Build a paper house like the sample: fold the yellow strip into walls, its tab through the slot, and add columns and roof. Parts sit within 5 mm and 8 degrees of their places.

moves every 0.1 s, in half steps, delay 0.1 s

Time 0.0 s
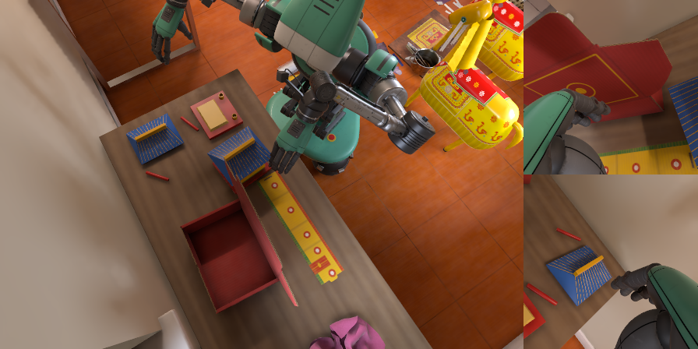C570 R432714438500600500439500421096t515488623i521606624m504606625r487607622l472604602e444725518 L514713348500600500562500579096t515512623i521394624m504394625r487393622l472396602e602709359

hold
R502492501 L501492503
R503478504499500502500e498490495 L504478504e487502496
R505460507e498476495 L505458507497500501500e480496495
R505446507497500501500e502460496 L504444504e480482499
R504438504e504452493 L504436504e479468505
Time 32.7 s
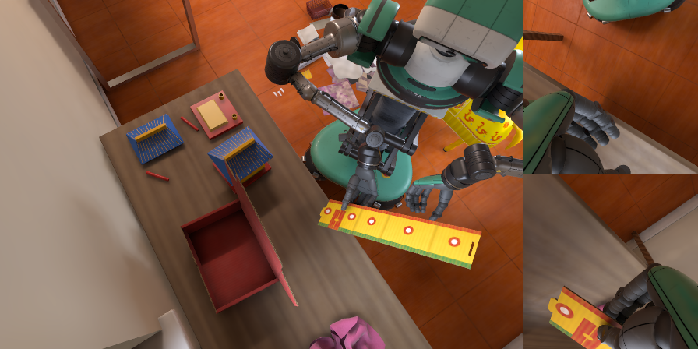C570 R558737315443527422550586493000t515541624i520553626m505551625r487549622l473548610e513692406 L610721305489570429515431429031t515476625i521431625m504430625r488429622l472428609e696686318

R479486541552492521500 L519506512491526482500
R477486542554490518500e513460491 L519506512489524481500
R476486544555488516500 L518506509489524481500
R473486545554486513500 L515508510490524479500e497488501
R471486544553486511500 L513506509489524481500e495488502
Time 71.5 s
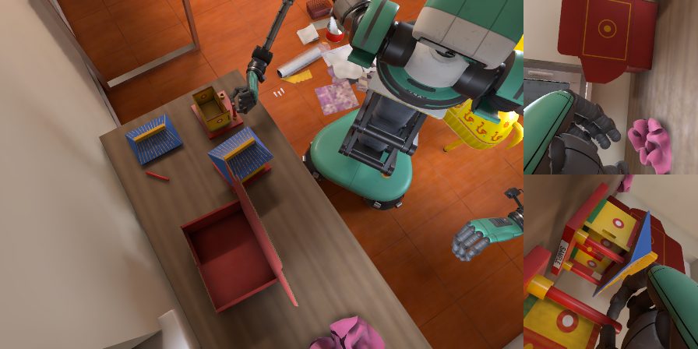C570 R471755408415512449551498414000t519535606i520555608m506545563r490543556l478542551e541693503 L630724279467571437594523476021t515471624i521435626m504435625r487435622l472433609e737700349

R500510500
R500510500
R501510503
R499510502
R500510500
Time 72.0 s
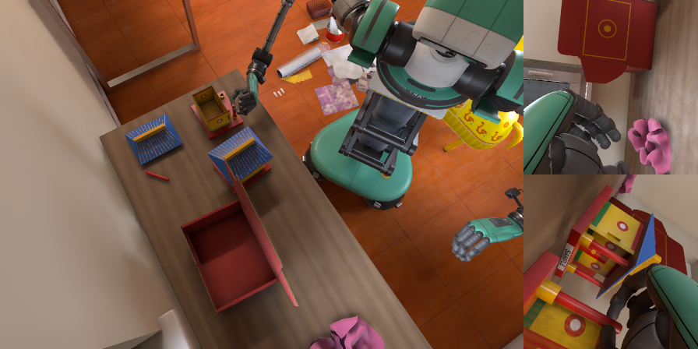C570 R471758409415512449551498414000t519535606i520555608m506545563r490543556l478542551e540694503 L630724279467571437594523476021t515471624i521435626m504435625r487435622l472433609e737700349

hold
R500500500
hold
hold
Rt501509495i501491494
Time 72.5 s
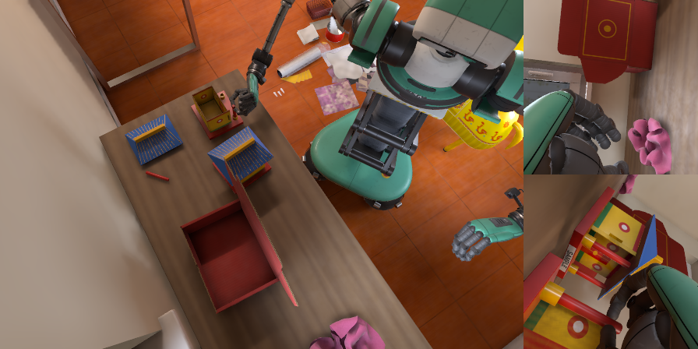C570 R471758408415512449551498414000t519535606i520555608m506545563r490543556l478542551e539695502 L630724279467571437594523476021t515471624i521435626m504435625r487435622l472433609e737700349

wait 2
Rt500508496
Rt500504499i500496498
Rt501500500i500500501
Rt500499500i500501500
Rt500498500i500501500
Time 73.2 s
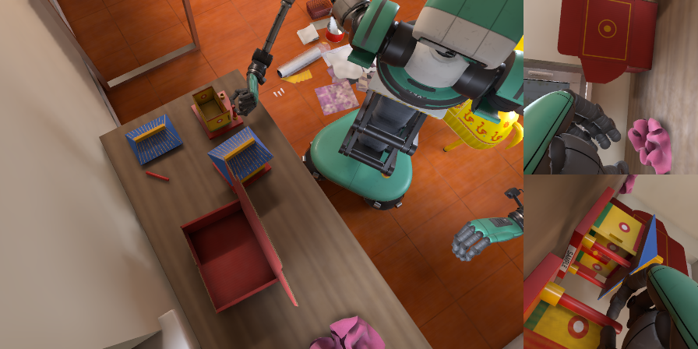C570 R471758408415512449551498414002t519534607i520556609m506545563r490543556l478542551e539695502 L630724279467571437594523476021t515471624i521435626m504435625r487435622l472433609e737700349

Rt500497500i500502499
R502498501t500496499i500503499
R509492504t499492499i499510499m500499505r500499502l500500502
R519484512t499495500i498509500m500498507r500498506l500499504
R533472519t499498501m500498508r500499505l501498506
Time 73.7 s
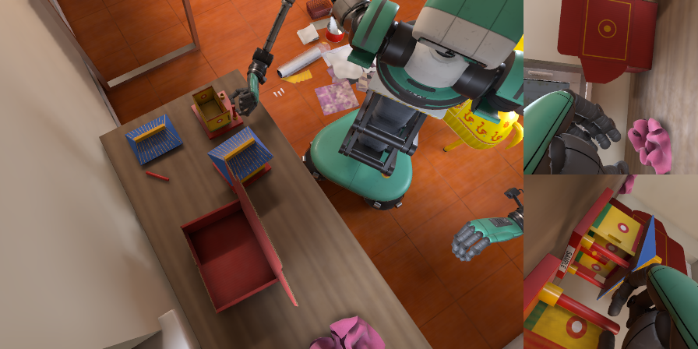C570 R473757409415513449551498414014t518526606i519565608m506543567r490542558l478541553e541693503 L630724279467571437594523476021t515471624i521435626m504435625r487435622l472433609e737700349

R541464525m500500506r500497504l501499504
R540468522i499500500m500501504r500498504l500500502
R530476517m500501503l500500502
R514488507
Rr500501502
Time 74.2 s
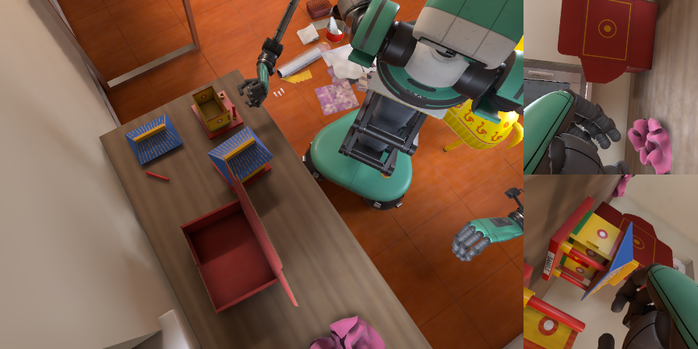C570 R481751414415513449551498414014t517526607i517567608m506544574r490539564l478540558e550687507 L630724279467571437594523476021t515471624i521435626m504435625r487435622l472433609e737700349

hold
Rl500499501
hold
R498492499
R494478495499500497500l501500500
R483462485500504491500
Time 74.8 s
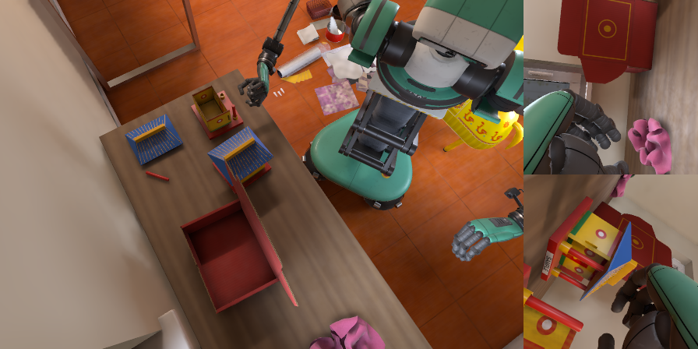C570 R481750414415512449551498414014t517526607i517567608m506544574r490540566l478539559e550686507 L630724279467571437594523476021t515471624i521435626m504435625r487435622l472433609e737700349

R466448470501510480500
R449446454501518467500
R435454443500524455500
R428464437498528445500
R428468435496530442500
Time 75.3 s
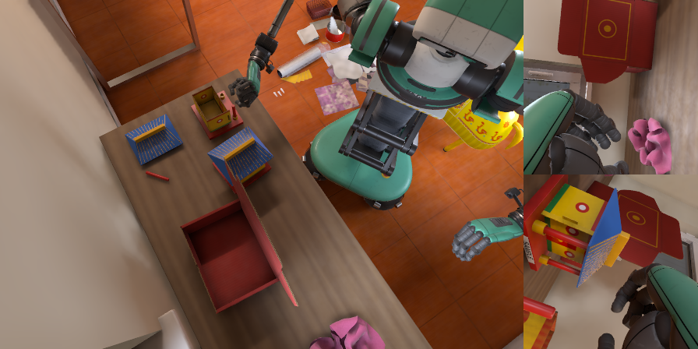C570 R469739404415535460538487408014t517526607i517567608m506544574r490540566l479539559e544685504 L630724279467571437594523476021t515471624i521435626m504435625r487435622l472433609e737700349

R432470435494532441500
R436470437494530441500
R435472438494530441500
R440476437494528441500
R446478433494528441500
